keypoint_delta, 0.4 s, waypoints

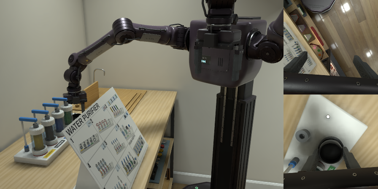R -343 525 1248, 0 100 0, 93 0 38, 54. L 207 186 735, 0 100 0, 68 0 -73, 110. Base. Camera 1363, -1 32 95, 100 2 0

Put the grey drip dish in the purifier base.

R500510500509501503490500496 L500500499499501500499500500 B501500500
